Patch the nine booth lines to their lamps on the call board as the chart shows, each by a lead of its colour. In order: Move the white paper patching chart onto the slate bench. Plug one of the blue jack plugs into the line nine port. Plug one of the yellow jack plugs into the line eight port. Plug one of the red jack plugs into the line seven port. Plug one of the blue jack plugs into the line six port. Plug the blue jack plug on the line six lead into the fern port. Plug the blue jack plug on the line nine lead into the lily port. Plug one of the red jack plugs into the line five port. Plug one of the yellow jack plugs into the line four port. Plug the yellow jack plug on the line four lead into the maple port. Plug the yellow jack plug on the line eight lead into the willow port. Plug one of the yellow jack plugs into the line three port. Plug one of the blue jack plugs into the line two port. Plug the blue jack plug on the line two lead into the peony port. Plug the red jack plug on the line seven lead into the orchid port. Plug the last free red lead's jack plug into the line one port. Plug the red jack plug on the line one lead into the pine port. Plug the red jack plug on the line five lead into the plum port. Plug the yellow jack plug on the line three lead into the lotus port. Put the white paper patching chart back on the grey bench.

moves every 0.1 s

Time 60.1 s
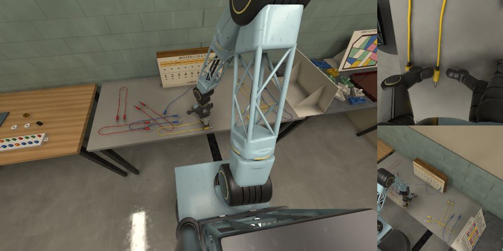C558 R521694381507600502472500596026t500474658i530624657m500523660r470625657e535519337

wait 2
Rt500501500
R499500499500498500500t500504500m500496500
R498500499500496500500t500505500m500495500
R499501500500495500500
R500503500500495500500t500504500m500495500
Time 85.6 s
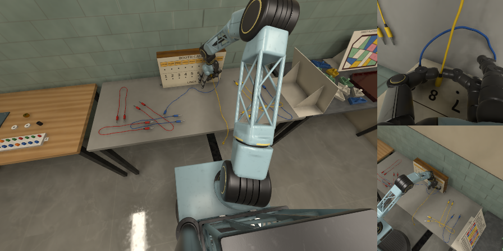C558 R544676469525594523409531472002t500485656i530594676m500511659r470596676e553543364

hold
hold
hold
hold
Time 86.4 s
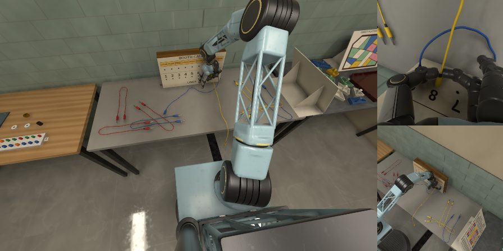C558 R544676469525594523409531472002t500485656i530594676m500511659r470596676e553543364

hold
hold
hold
hold
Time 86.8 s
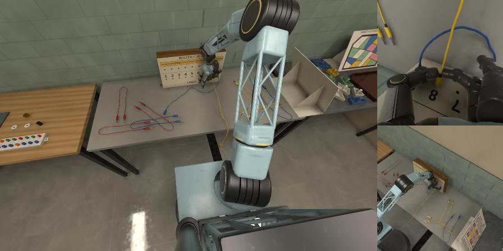C558 R544676469525594523409531472002t500485656i530594676m500511659r470596676e553543364

hold
hold
hold
hold
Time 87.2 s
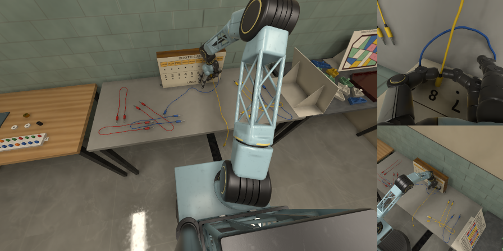C558 R544676469525594523409531472002t500485656i530594676m500511659r470596676e553543364

hold
hold
hold
hold
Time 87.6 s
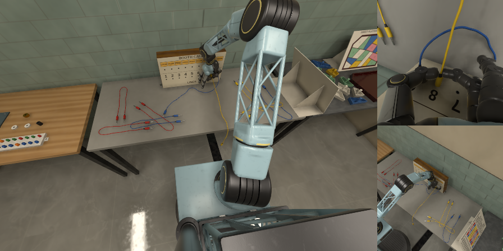C558 R544676469525594523409531472002t500485656i530594676m500511659r470596676e553543364

hold
hold
hold
hold
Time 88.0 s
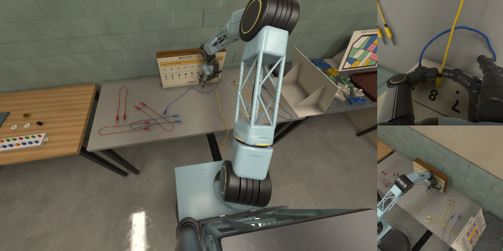C558 R544676469525594523409531472002t500485656i530594676m500511659r470596676e553543364

hold
hold
hold
hold
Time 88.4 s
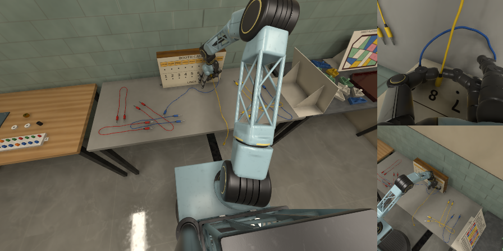C558 R544676469525594523409531472002t500485656i530594676m500511659r470596676e553543364

Rr500499500
R499501502t500510494i500504498m500482489r500503498
R499501501t500503498i500515492m500493495r500515492
Rt500495501i500520489m500506500r500521488
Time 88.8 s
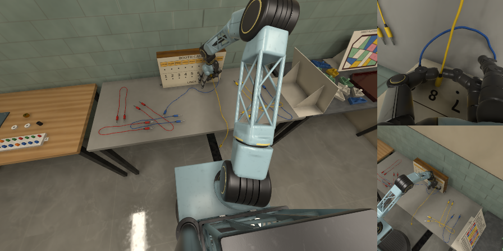C558 R544677469524594523409531472003t500485656i530598674m500511659r470599674e553543364

Rt500492502i500522486m500510501r500520487
Rt500492502i500518487m500511501r500513490
R500500500t500492502r500510491
R500495495t500494502m500503501r500507494
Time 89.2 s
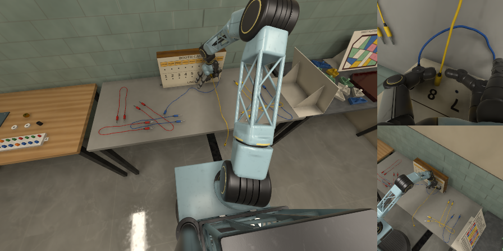C558 R544676469524594523409531472019t500479657i530622659m500521660r470620661e553543364

R500488488t500495502i500503498m500500501r500505496
R501485475499501502500t500498501
R503488461498501504500t500501500m500499500
R509498449497502505500t500503499
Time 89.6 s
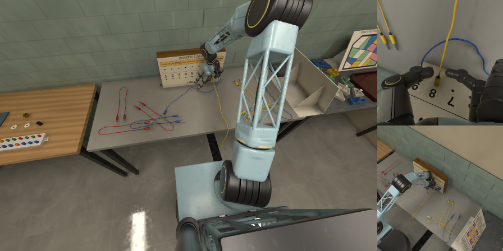C558 R544672460522595522408528472024t500475659i530624658m500521660r470625657e555536357

R513506442496503506500
R515510438496503506500i500502498
R514509437496503506500
R513508436496503506500
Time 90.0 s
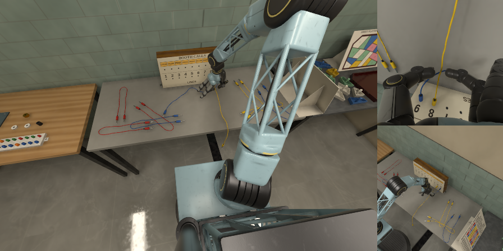C558 R549675435516597517405520475021t500477658i530623659m500521660r470625657e560526345

R513508437495504506500
R514507437495504506500
R514507437496503507500
R513506436496503507500
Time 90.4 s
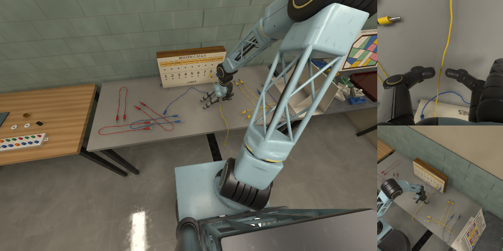C558 R554678409508599512403510478021t500477658i530623659m500521660r470625657e565518332

R513506436495503507500
R513504438495503507500
R513503441496503507500e512488470
R511505449496502506500e509492477
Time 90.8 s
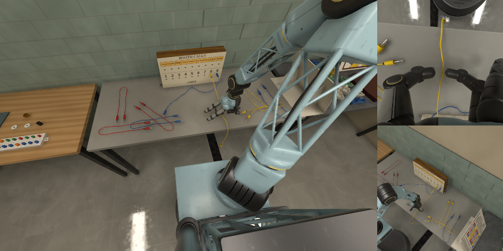C558 R559680383499600507402500482021t500477658i530623659m500521660r470625657e570513318

R508509460497501505500e512498487
R505513477497501504500e513503499
R503513489e509506507
R500509497e505505508
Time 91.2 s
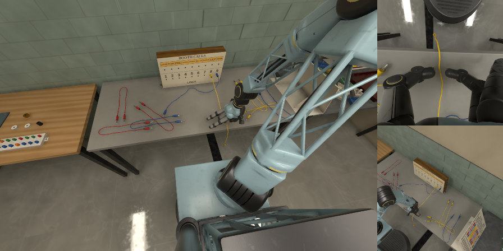C558 R561684372494600504401495484021t500477658i530623659m500521660r470625657e574513316

R500504498e502502504
R500501499
hold
hold
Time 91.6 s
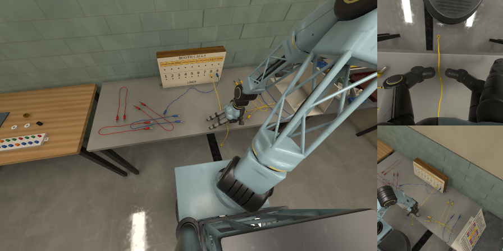C558 R561686371494600504401494484021t500477658i530623659m500521660r470625657e575513317

hold
hold
hold
hold
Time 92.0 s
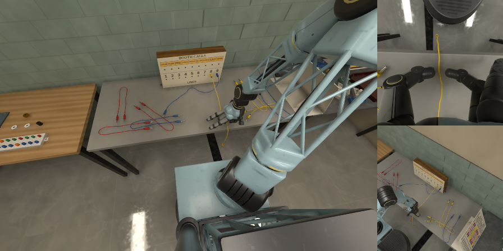C558 R561686371494600504401494484021t500477658i530623659m500521660r470625657e575513317

hold
hold
hold
hold
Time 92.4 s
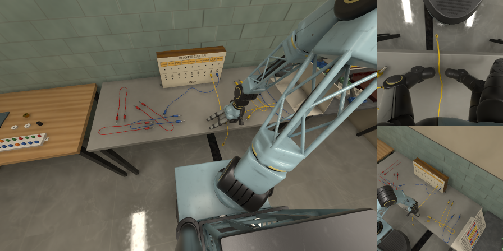C558 R561686371494600504401494484021t500477658i530623659m500521660r470625657e575513317

hold
hold
hold
R501501496
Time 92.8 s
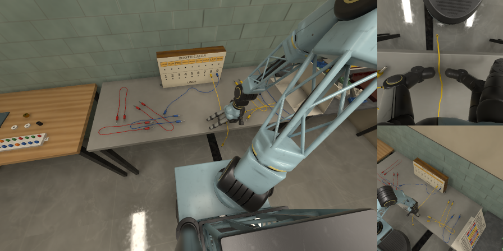C558 R561686371494600504401494484021t500477658i530623659m500521660r470625657e575513317

R502502492501500500500
R502507491
R502512494
R501516498
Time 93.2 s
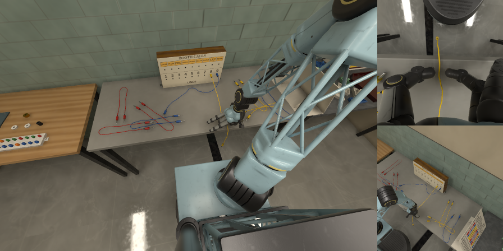C558 R562689368494600505401495484021t500477658i530623659m500521660r470625657e575514319

R500516499
R499513499
R500508500
R500504500
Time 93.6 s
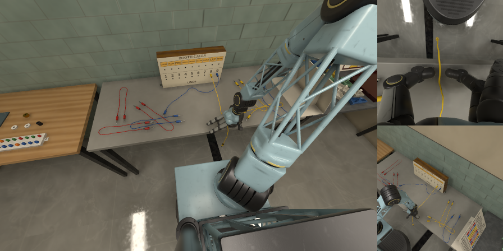C558 R562694368494600505401494484021t500477658i530623659m500521660r470625657e576517325

R500503500
hold
hold
hold
Rt500502501i500502498m500496500
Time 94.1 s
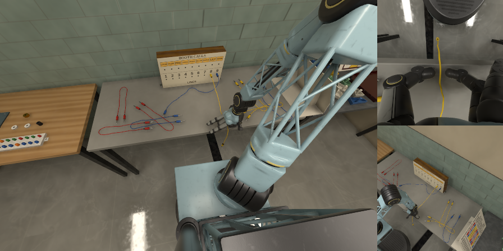C558 R562694368494600505401495484020t500478657i530623659m500521660r470625657e575517325

Rt500503501m500495500
Rm500495500
Rt500503501m500495500
Rt500503501m500495500
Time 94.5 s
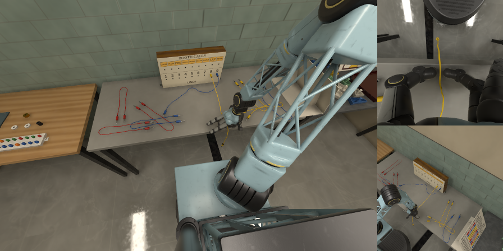C558 R562694368494600505401495484012t500481657i530622659m500516660r470625657e575517325

Rt500503501m500495500
Rt500503501m500495500
Rt500504500m500495500
Rt500504500m500495500
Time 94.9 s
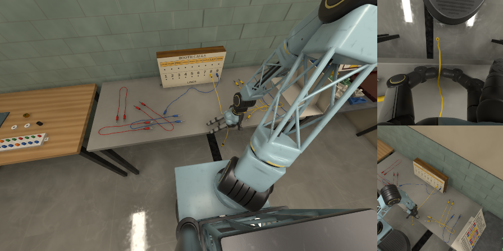C558 R562694368494600505401495484003t500484658i530622659m500510660r470625657e575517325

Rt500504500m500495500
Rt500504500m500494499
Rt500501500m500499499
Rt500502498i500502498m500495497r500498501
R500501499t500505497i500498501m500492495r500495504
Rt500506497i500494505m500488494r500493506
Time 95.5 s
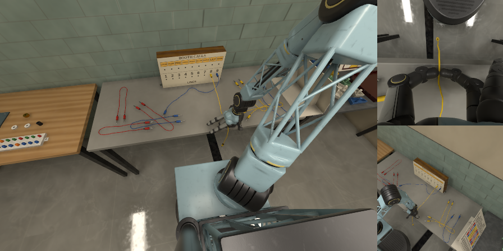C558 R562694368494600505401495484000t500486658i530621661m500508660r470622659e575517325

Ri500492506m500489494r500492506
R499501500t500506497i500494505r500492506
Ri500495503r500492506
Ri500498501r500492505
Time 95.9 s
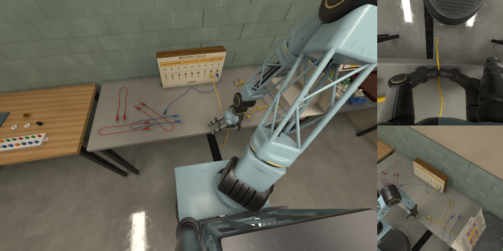C558 R562694368494600505401495484000t500487657i530610669m500506659r470614666e575517325

Ri500498501r500492505
Ri500494503r500492505
Ri500494504r500492505
Ri500494504r500492505
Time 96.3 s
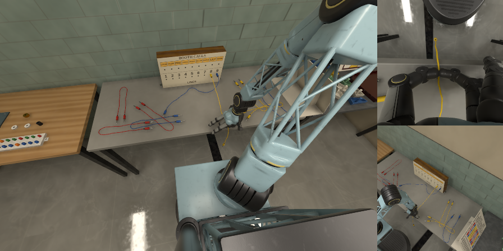C558 R562694368494600505402494484000t500487657i530605672m500506659r470608669e576517325

R501498500i500494503r500492505
R501492500i500498501r500492505
R500485502500500500500r500492504
R498479505500500501500i500498500
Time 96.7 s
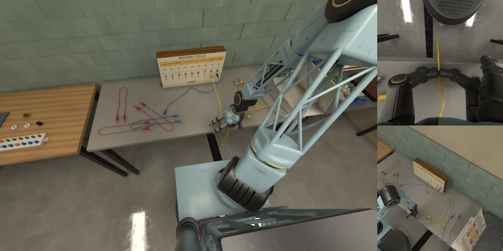C558 R562691368493600505402494484000t500487657i530601674m500506659r470600674e576516322

R499473509499500503500i500498501r500497501e506491475
R498468513499500505500i500498501r500496501e504490473
R497463515499500506500i500496501
R496462515499500506500i500498501
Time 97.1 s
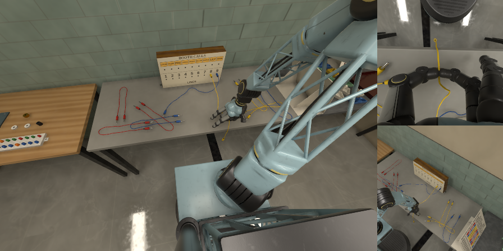C558 R561678373488599504402489484000t500487657i530598675m500506659r470595676e577511310

R496461516499499505500i500498501
R494463518499498504500i500498501
R491464519499497503500
R489465519500496502500i500498500
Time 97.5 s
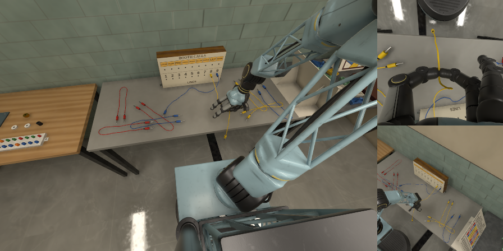C558 R558663380483599502403484481000t500487657i530595676m500506659r470594676e574508302

R488466520500495501500
R487466521500495501500
R487467521500495501500
R488468519500495500500
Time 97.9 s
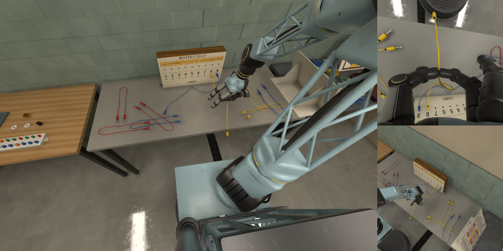C558 R553648388482598501405483475000t500487657i530594676m500506659r470594676e569506299

R488475517500496500500
R488484516500496500500
R487496516500496501500
R483508517500495501500
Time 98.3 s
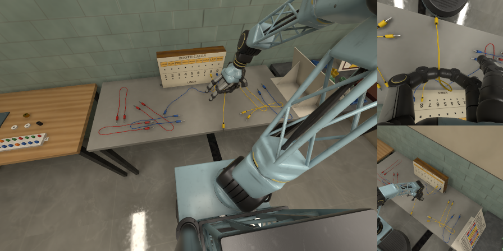C558 R548641395482598500407483469000t500487657i530594676m500506659r470594676e568506301

R479516520500494500500
R475521522500493500500
R473522523500493500500
R473523523500493500500
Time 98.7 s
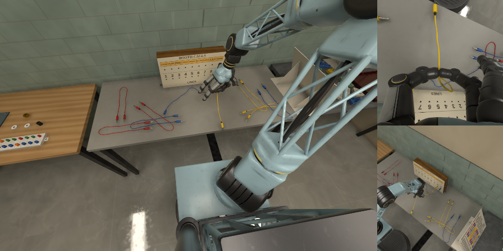C558 R538649403482598497410483460000t500487657i530594676m500506659r470594676e574512315

R476524522501493500500
R479528519501494500500
R481531517501495500500
R483534516501495500500
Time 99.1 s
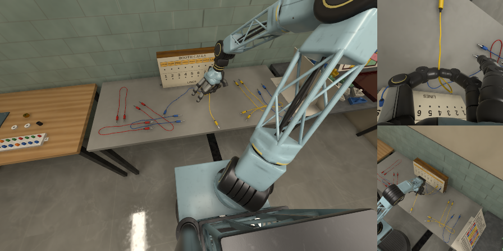C558 R529660412483598496414483452000t500487657i530594676m500506659r470594676e576521331

R483534516501495500500
R484535515501496500500
R484534516501496500500
R484534515501495500500
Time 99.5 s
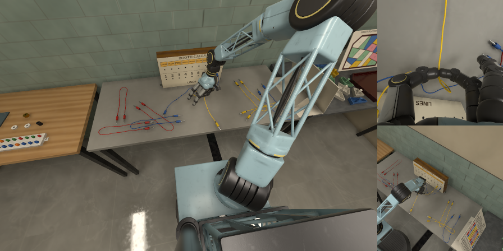C558 R522675419483598495417483446000t500487657i530594676m500506659r470594676e575531346

R484533515501495500500
R485533514501496500500
R487528513500497500500
R490522510500497500500
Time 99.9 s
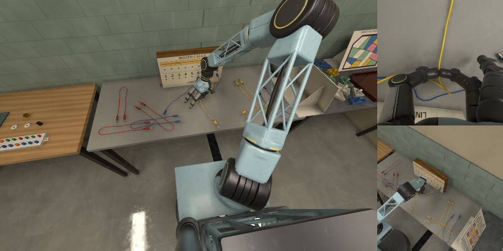C558 R516688425483598493421483441000t500487657i530594676m500506659r470594676e572541358

R492516508
R493511507
R494507506
R497503503501500500500
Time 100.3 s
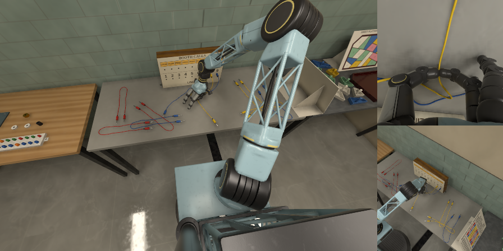C558 R513694428483598493422483440000t500487657i530594676m500506659r470594676e570546363

hold
R500500500
hold
Rt500505498i500501500r500501500
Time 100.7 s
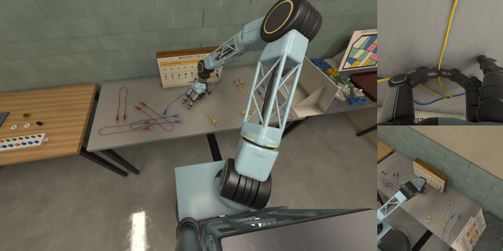C558 R513694428483598494422483440000t500487657i530594676m500506659r470594676e570546363

Rt500501499i500508496m500498497r500508497
Rt500493501i500517491m500509500r500520490
Rt500488501i500522487m500517501r500523486
Rt500487502m500517501r500518488
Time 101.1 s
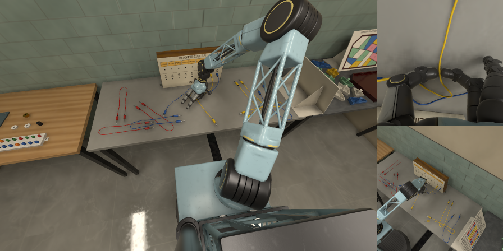C558 R513694428483598494422483440006t500483657i530609669m500513659r470612667e570546363

Rt500488502i500514490
Rt500490502i500510492m500505500r500507494
Rt500491502m500501500
Rr500505496
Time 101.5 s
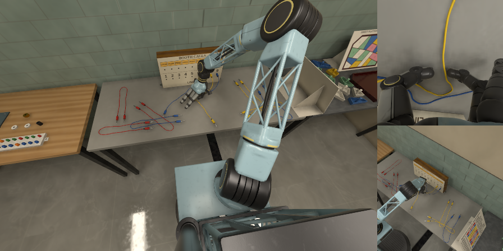C558 R513693428483598494422483440027t500474656i530623658m500524660r470619662e570546363

Rr500505496
Rt500495503
Rt500496503r500503497
hold
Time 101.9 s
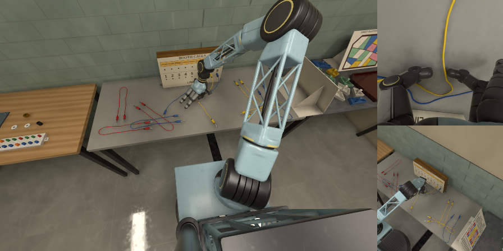C558 R513693428483598494422483440029t500472657i530624657m500524660r470622659e570546363

Rt500497504r500503497
Rt500498504
Rr500504496
Rt500498503
